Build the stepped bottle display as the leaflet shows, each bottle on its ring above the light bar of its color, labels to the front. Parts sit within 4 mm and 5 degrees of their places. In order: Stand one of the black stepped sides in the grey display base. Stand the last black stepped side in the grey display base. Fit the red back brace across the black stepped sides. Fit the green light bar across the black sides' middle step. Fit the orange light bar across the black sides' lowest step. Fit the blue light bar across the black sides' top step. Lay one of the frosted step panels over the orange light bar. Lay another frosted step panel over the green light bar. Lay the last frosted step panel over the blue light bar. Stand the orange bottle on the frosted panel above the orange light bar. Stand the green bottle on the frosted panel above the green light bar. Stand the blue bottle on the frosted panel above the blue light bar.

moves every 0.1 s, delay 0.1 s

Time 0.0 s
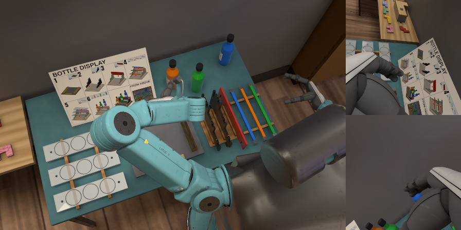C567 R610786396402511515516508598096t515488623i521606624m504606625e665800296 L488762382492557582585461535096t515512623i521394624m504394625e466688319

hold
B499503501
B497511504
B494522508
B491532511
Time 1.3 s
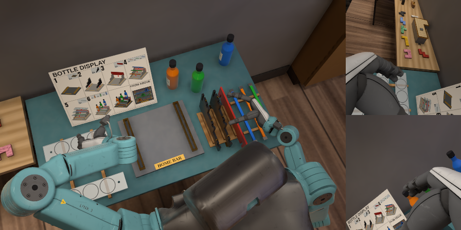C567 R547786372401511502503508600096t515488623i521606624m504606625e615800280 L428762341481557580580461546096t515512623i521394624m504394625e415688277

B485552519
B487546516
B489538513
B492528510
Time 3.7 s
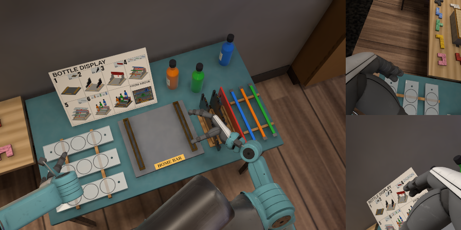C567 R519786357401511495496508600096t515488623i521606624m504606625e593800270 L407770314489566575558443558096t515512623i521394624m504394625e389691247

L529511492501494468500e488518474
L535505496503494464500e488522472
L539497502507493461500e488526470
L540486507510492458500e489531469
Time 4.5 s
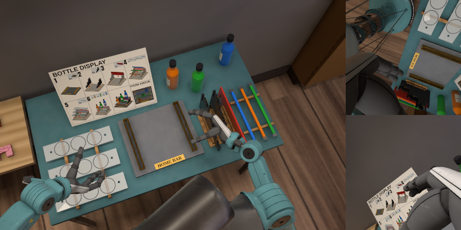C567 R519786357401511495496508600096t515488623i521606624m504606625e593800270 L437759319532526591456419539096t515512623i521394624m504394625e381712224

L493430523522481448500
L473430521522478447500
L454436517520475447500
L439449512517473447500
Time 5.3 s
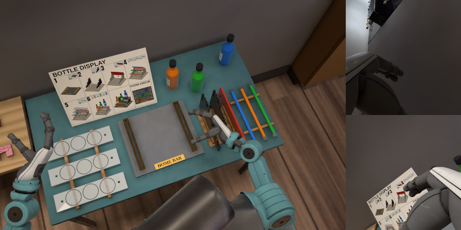C567 R519786357401511495496508600096t515488623i521606624m504606625e593800270 L398718331450485585419544460096t515512623i521394624m504394625e386757214

L461530494492478468500e517535512
L472531490490480476500e514527512
L480535487487482478500e513523512
L486543488485485476500e512520513
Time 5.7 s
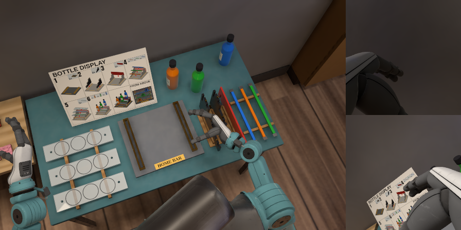C567 R519786357401511495496509600096t515488623i521606624m504606625e593800270 L381735326427527563466566432096t515512623i521394624m504394625e395776220

L495558498482492467500e509515514
L506567512483501459500
L515563521486506456500e499502514
L520555521489507456500e497499512
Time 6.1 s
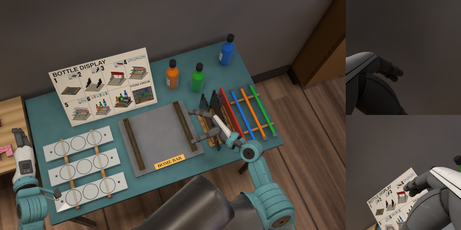C567 R519786357401511495496508600096t515488623i521606624m504606625e593800270 L382759328448569550498558418096t515512623i521394624m504394625e398780224

L522546516490506458500e497498511
L523538511491504461500e497499509
L523531509491502464500e497498509
L521525507491501467500e498498509
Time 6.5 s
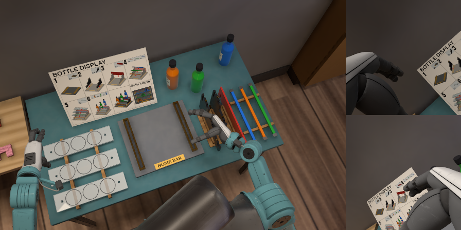C567 R519787357401511495496509600096t515488623i521606624m504606625e593800270 L395780334507592539524536410096t515512623i521394624m504394625e396780230

L519519504491501471500e498498508
L518514503492500474500e498499507
L515511502493500477500e498499506
L512507502494500481500e499499505
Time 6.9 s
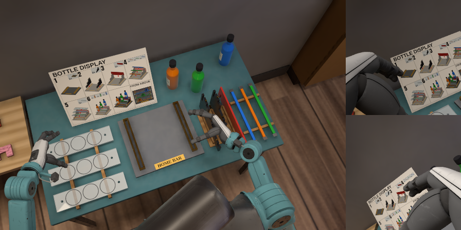C567 R519786357401511495496508600096t515488623i521606624m504606625e593800270 L404787336543586528534514407096t515512623i521394624m504394625e396779233

L510505501495500485500e499499504
L507503501496499488500e499499503
L505503500497499491500e500499502
L503501500498500495500
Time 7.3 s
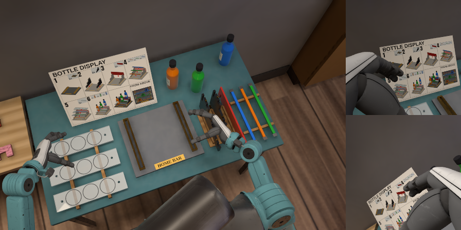C567 R519786357401511495496508600096t515488623i521606624m504606625e593800270 L408788336558578524536502407096t515512623i521394624m504394625e395779234

hold
hold
R499503499503498497500t500502501i500498501m500498500
R498506497506495494500t500507501i500493501m500492500 L500500500
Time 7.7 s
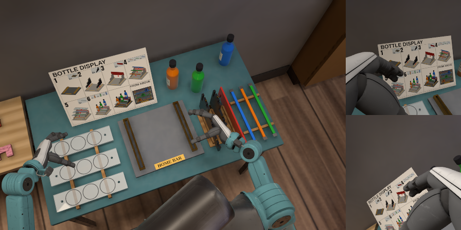C567 R519787357401512495496508600096t515488623i521606624m504606625e593800270 L408788336560577523536500407096t515512623i521394624m504394625e395779235

R496509496511492489500t500511501i500489501m500488500
R495512495515490485500t500512501i500487500m500488500
R496515493518487483500t500512500i500489500m500488500
R497517493520485482500t500512500i500489500m500488500
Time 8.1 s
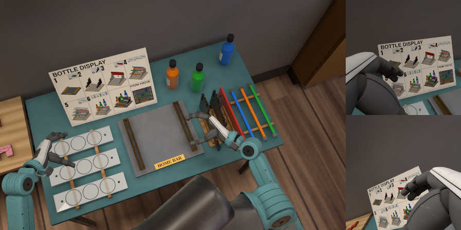C567 R517792355406531487484492598078t515500625i521592625m504594625e597798274 L408788336560577523536500407096t515512623i521394624m504394625e395779235

R499517493521484482500t500511500i500488500m500488500
R502516494521483483500t500512500i500488500m500488500e515492519
R504515498522484484500t500511500i500488500m500488500
R505512502524485485500t500510500i500495500m500489500
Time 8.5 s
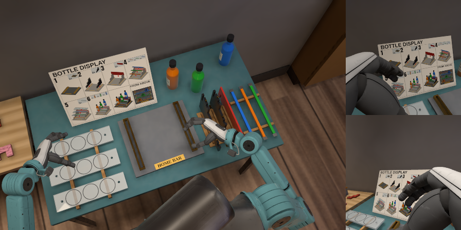C567 R518800352421558480456470585050t515514625i521578625m504579625e605795282 L408788336560577523536500407096t515512623i521394624m504394625e395779235

R507509506525486485500t500508500i500495500m500495500
R509507511526487486500t500503500i500496500m500497500
R510506513527488487500t500499500i500499500
R511506514527488487500t500504499i500496499m500497499
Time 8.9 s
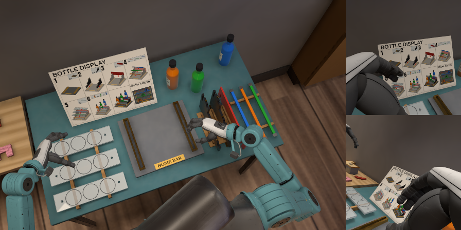C567 R522804356438578492434454559034t515522625i521571626m504571625e609791289 L408788336560577523536500407096t515512623i521394624m504394625e395779235

R513505516526487486500t500502500i500499500m500499500
R514503517525487486500t500505499i500496499m500499499
R516503517525487486500t500500501i500501500m500501500
R517502517525486485500t500499500i500501500
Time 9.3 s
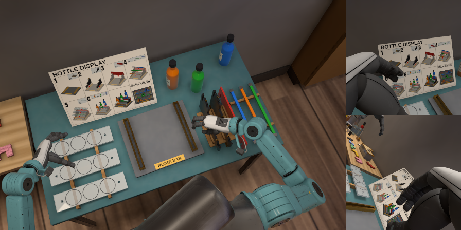C567 R529807365456588518414453522029t515525624i521569625m504570625e614786297 L408788336560577523536500407096t515512623i521394624m504394625e395779235

R518501518525486484500
R519499519524486484500
R520498520523485484500
R521497520522485485500
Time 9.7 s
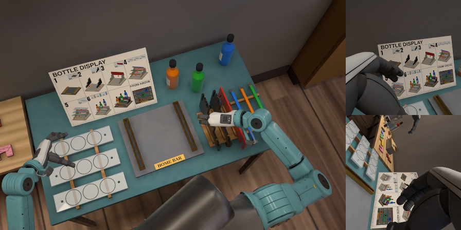C567 R536807372469587539405469493032t515523624i521570625m504570625e617782302 L408788336560577523536500407096t515512623i521394624m504394625e395779235

R520496518520487486500
R518495515517489487500
R514496512513491490500
R510497508509494493500
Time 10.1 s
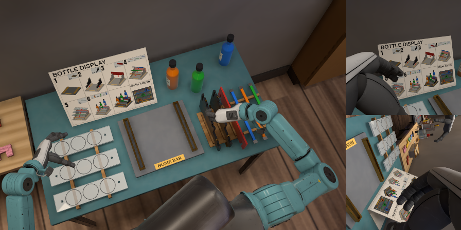C567 R545805380476579557405493469032t515523624i521570625m504570625e620776307 L408788336560577523536500407096t515512623i521394624m504394625e395779235

R505498504504497496500
hold
hold
R500501500500500500500
hold
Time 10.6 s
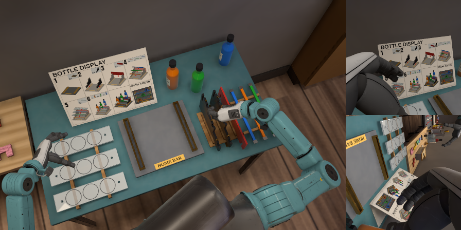C567 R547804382477577560406500465032t515523624i521570625m504570625e621774308 L408788336560577523536500407096t515512623i521394624m504394625e395779235

R500500500
R500500500 L500501500
R500504500e500505500 L500505500e498502499
R500512500e501510501 L500512500e496508498
R500520500e503515501 L500519501e495515498
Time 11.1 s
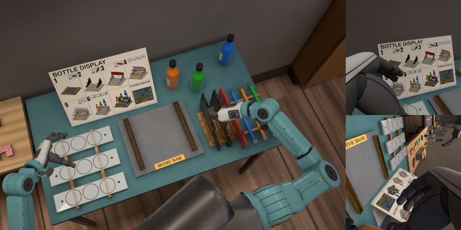C567 R547806382477577560406500465032t515523624i521570625m504570625e621774308 L408790336560577523536500407096t515512623i521394624m504394625e395779234

R500525500e503517502 L500525501e496519498
R500529500e502520501 L500529500e497520497
R500526500e502519501 L500526500e497520498
R500523500e502518502 L499523500e497519499
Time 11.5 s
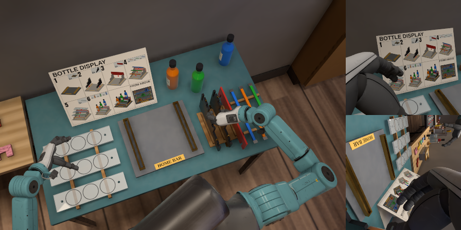C567 R547817382477577560406500465032t515523624i521570625m504570625e622782308 L408801336560577523536500407096t515512623i521394624m504394625e393786233

R500520501e502517502 L499520500e496518499
R500520500e502518502 L500520500e496518499
R500521500e502518502 L501521500e496518499
R500521500e502518502 L500521500e496517498
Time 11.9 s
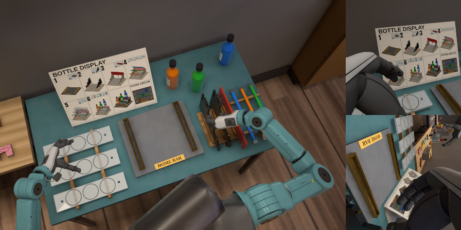C567 R547826382477577560406500465032t515523624i521570625m504570625e623789309 L408810336560577523536500407096t515512623i521394624m504394625e392794233

R500517500e503516502 L500517500e494515498
R500509500e504511502 L500509499e494510499
Le496503499
L500499500
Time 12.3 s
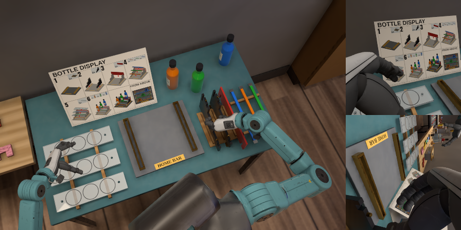C567 R547832382477577560406500465032t515523624i521570625m504570625e624796310 L408816336560577523536500407096t515512623i521394624m504394625e390801232

R500500499
hold
hold
R502507499
R503515498500501500500
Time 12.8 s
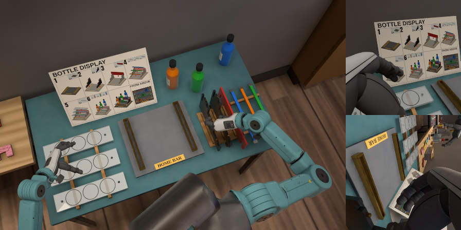C567 R547831382477577560406500465032t515523624i521570625m504570625e624796310 L408815336560577523536500407096t515512623i521394624m504394625e389800232

R503522501500502500500
R501527506
R498527512
R495526516
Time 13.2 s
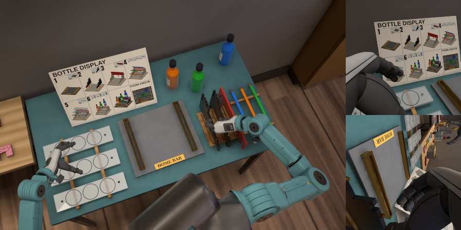C567 R547841384478577561406500467032t515523624i521570625m504570625e621801309 L408816336560577523536500407096t515512623i521394624m504394625e389800232

R494524518
R494523518
R495519515
R496514511
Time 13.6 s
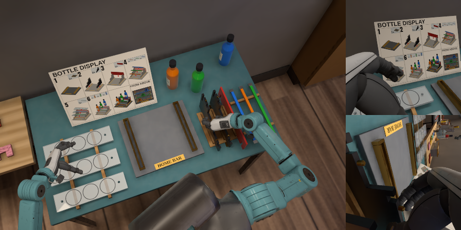C567 R545850390478577560406500466032t515523624i521570625m504570625e615806312 L408816336560577523536500407096t515512623i521394624m504394625e389800232

R498508506
R499502502501500499500
R500500500
hold
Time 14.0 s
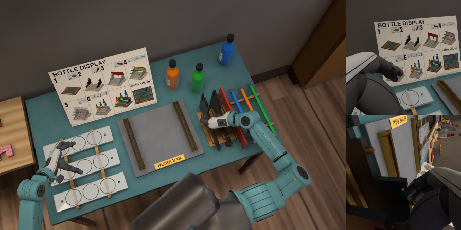C567 R544854393479576561406500466032t515523624i521570625m504570625e612809314 L408816336560577523536500407096t515512623i521394624m504394625e389800232

Rt501507500i500496501m500495501
Rt500510500i501491498m500491497
Rt501515498i501490498m500491497
Rt502515496i501490497m500491496
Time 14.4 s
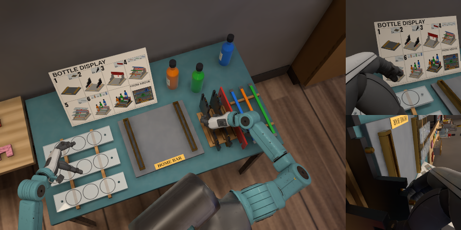C567 R544854393479576561406501466024t516528624i521567625m504566625e612808314 L408816336560577523536500407096t515512623i521394624m504394625e389801232

Rt503515496i500491497m500491496
Rt502514496i499491497m500492496
Rt502514495i499491496m500492495
Rt501516494i499492497m501492496
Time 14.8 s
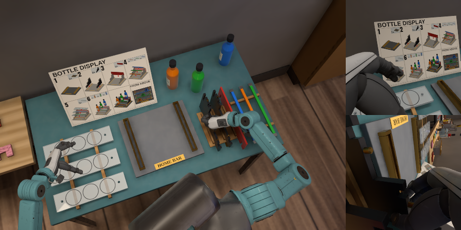C567 R544854393479576561406501466005t517538623i522559623m504558621e612808314 L408816336560577523536500407096t515512623i521394624m504394625e389801232

Rt501516493m501492496
hold
Rt501516493
hold
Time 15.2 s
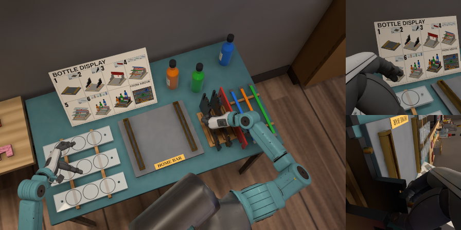C567 R544854393479576561406501466005t517539623i522559623m505558621e612808314 L408816336560577523536500407096t515512623i521394624m504394625e389801232

hold
hold
hold
R500493500
R499484500
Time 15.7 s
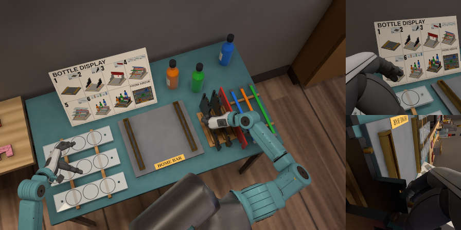C567 R544854393479576561406501466005t517539623i522559623m505558621e612808314 L408816336560577523536500407096t515512623i521394624m504394625e389801232

R496473499
R489467497
R475472494
R461480492
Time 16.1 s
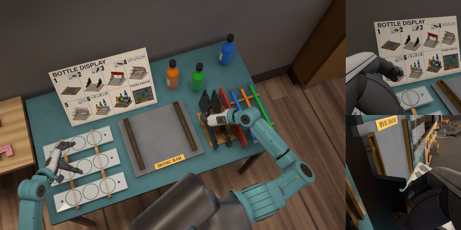C567 R539842392479576561406501467004t518539623i522559623m505557621e614805317 L408816336560577523536500407096t515512623i521394624m504394625e389800232

R452487490500499499500
R449490489
R449493488
R449494488500499500500e463519512
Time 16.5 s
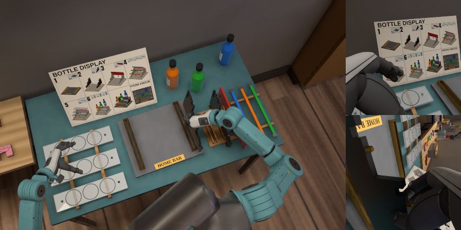C567 R521838388480577561406502466004t518539623i522559623m505557621e606809322 L408816336560577523536500407096t515512623i521394624m504394625e389801232

R449495488e460519511
R448497488501499499500e458516510
R448498488501499499500
R449498488
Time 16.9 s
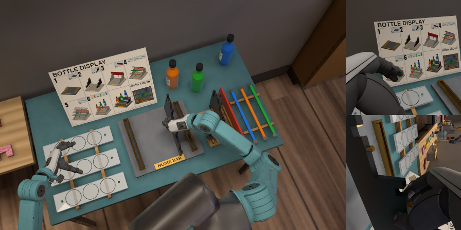C567 R496837382480576561407504465004t518539622i522559623m505557621e585818328 L408816336560577523536500407096t515512623i521394624m504394625e389801232

R449500488500499500500
R448501488
R449502488500499499500
R450503488
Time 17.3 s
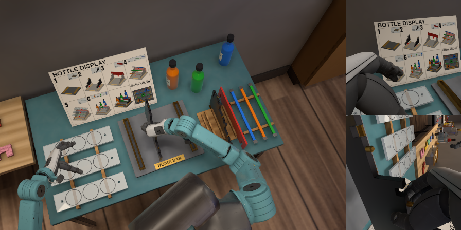C567 R477837378480576561407504464004t518539622i522559623m505557621e571820329 L408816336560577523536500407096t515512623i521394624m504394625e389801232

R454505489500499499500e464496505
R461506490501499500500e474491510
R475510494501499500500e488491510
R488512497e496496504
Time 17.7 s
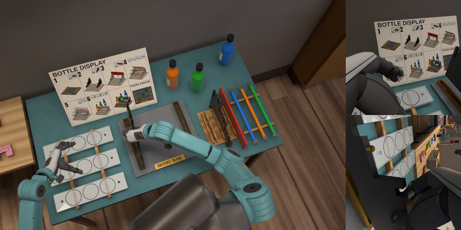C567 R458840373481576562407506463004t518539622i522559623m505557621e554817333 L408816336560577523536500407096t515512623i521394624m504394625e389801232

R497509499
hold
hold
hold
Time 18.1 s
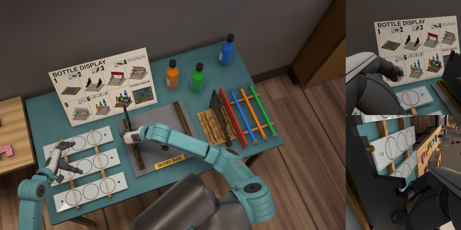C567 R457843373480576562407506463004t518539622i522559623m505557621e554817333 L408816336560577523536500407096t515512623i521394624m504394625e389801232

hold
R500499500501499500500
R499499499501498499500
R498498499502498498500
R497498498503498498500
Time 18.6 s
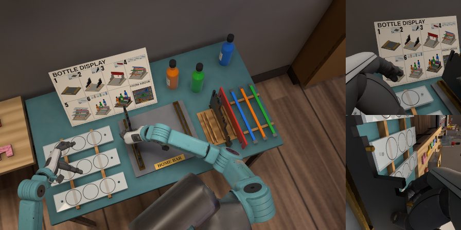C567 R457843373480576562408507461004t518539622i522559623m505557621e554817333 L408816336560577523536500407096t515512623i521394624m504394625e389801232

R498499498503499498500
R498500498502499498500
R499502499
R500504500
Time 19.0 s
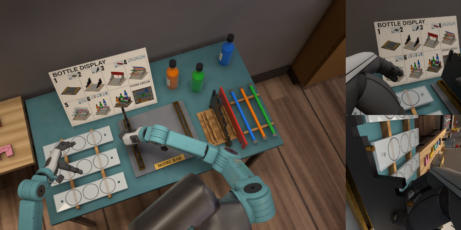C567 R456843372481574564409511460004t518539622i522559623m505557621e553816333 L408816336560577523536500407096t515512623i521394624m504394625e389801232

R501505500
R501505500
R500505500
R500505499
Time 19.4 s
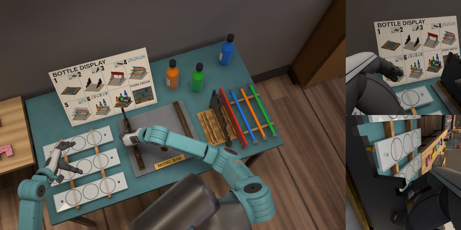C567 R456845372481574564409512460004t518539622i522559623m505557621e553817333 L408816336560577523536500407096t515512623i521394624m504394625e389801232

R500505499
R501505498
R501504498499500499500
R500503499498500499500
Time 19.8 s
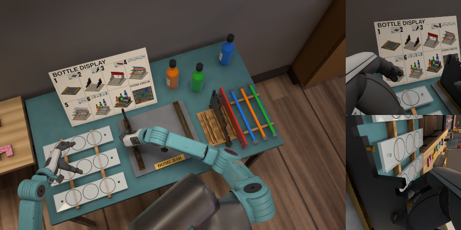C567 R456847372481574564409511460004t518539622i522559623m505557621e553818332 L408816336560577523536500407096t515512623i521394624m504394625e389801232

R499503501497500499500
R499504502
R500505501498500499500
R500505501
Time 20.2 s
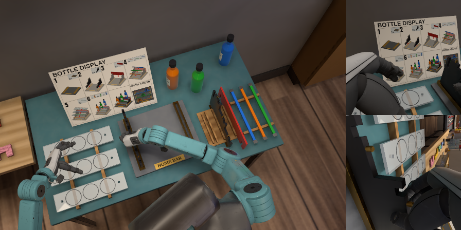C567 R456849372482576562409512459004t518539622i522559623m505557621e552817332 L408816336560577523536500407096t515512623i521394624m504394625e389801232

R500505500
R499505500
R500504500
R500502500
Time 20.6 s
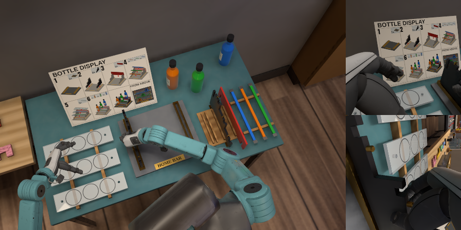C567 R456852372483577561409512459004t518539622i522559623m505557621e552817332 L408816336560577523536500407096t515512623i521394624m504394625e389801232

R500500500499500500500
hold
hold
R500501500t500510496i499495498m500495498
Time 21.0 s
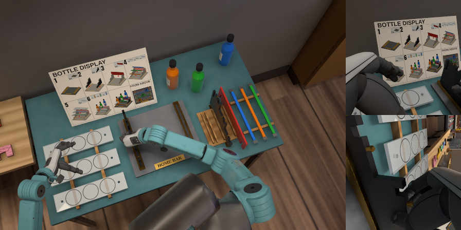C567 R456852372482578561409511459004t518539622i522559623m505557621e552817332 L408816336560577523536500407096t515512623i521394624m504394625e389801232

Rt500502499i500499499m500499499
R501501500t500499500i500501500m500501500
R501500499t500499500i500502500m500502500
R502494497t500498500i500502500m500502500
R503486493t500498500i500502500m500503500
R504477489t499490501i500507501m500507502
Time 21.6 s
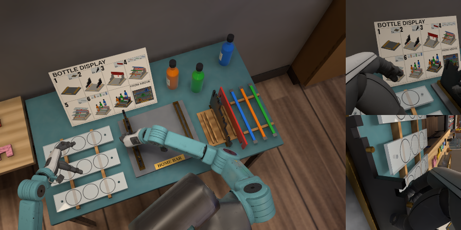C567 R456851372483578560409511459009t518537623i522562623m504559621e552817332 L408816336560577523536500407096t515512623i521394624m504394625e389801232

R508472487t499489501i500508502m500509503
R518472490t498490501m500507503
R530475494500500501500i499503501m500504502
R542483501500501501500t499497501m500502502
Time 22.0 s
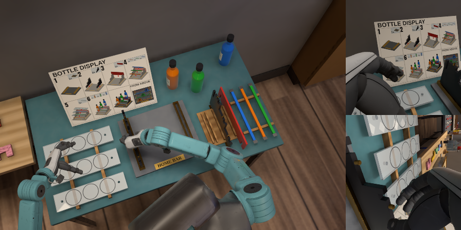C567 R460840367482578561409511459027t516527624i522569625m504568623e556817333 L408816336560577523536500407096t515512623i521394624m504394625e389801232

R549490506500501501500
R552495509499501502500
R553496510499501502500m500501500
R553497510500502501500e550491491
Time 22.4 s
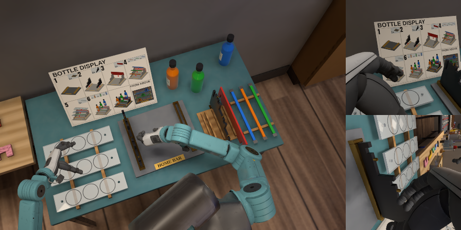C567 R480835369481577561409509460031t515524625i521570625m504570625e575816334 L408816336560577523536500407096t515512623i521394624m504394625e389801232

R553497510500502501500e550488488
R553499510500501501500
R553500510500501502500
R552501510
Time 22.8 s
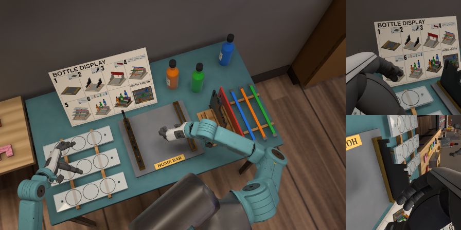C567 R505834374480577561408507462032t515524625i521570625m504571625e602808328 L408816336560577523536500407096t515512623i521394624m504394625e389801232

R551501509499501501500
R549501509499502501500
R548502509500502501500
R546503509500501501500e531463485
